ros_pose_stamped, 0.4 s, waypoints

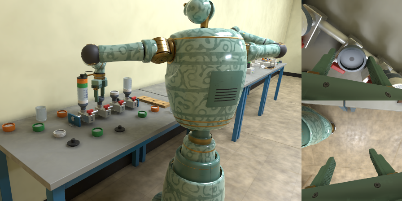R 318 -400 318, 0 0 -100, 74 -68 0, 73. L 391 469 115, -1 0 -100, 80 -59 0, 68. Base. Camera -957 713 542, 88 -38 -30, -38 -92 5
right_pose: {position: {x: 0.3180, y: -0.3998, z: 0.3179}, orientation: {x: -0.915, y: -0.403, z: 0.002, w: 0.000}}
right_gripper: {position: 0.0731}
left_pose: {position: {x: 0.3910, y: 0.4686, z: 0.1146}, orientation: {x: -0.893, y: -0.451, z: 0.004, w: 0.000}}
left_gripper: {position: 0.0676}
base: {forward: 0.0000, left: 0.0000, turn_left: 0.000}

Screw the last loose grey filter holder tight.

right_pose: {position: {x: 0.3179, y: -0.3998, z: 0.3179}, orientation: {x: -0.915, y: -0.403, z: 0.002, w: 0.000}}
left_pose: {position: {x: 0.3915, y: 0.4687, z: 0.1149}, orientation: {x: -0.889, y: -0.458, z: 0.003, w: -0.001}}
left_gripper: {position: 0.0506}
